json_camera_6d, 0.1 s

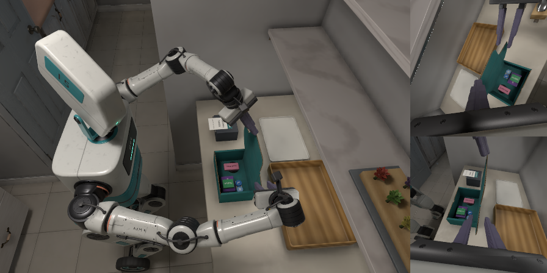R 211 179 949, -7 -9 99, 100 -7 6, 34. L 181 -21 969, 50 56 66, -70 71 -6, 0. Base. Camera 1089, 1 -60 -80
{"right": {"position": [0.211, 0.179, 0.949], "rotation": [-0.068, -0.993, -0.092, 0.996, -0.073, 0.059], "gripper": 0.034}, "left": {"position": [0.181, -0.021, 0.969], "rotation": [0.499, 0.433, -0.750, -0.704, 0.707, -0.060], "gripper": 0.000}, "base": [0.000, 0.000, 0.000]}

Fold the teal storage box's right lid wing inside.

{"right": {"position": [0.211, 0.179, 0.949], "rotation": [-0.068, -0.994, -0.091, 0.996, -0.073, 0.059], "gripper": 0.034}, "left": {"position": [0.199, -0.017, 0.961], "rotation": [0.363, 0.523, -0.771, -0.772, 0.632, 0.065], "gripper": 0.000}, "base": [0.000, 0.000, 0.000]}
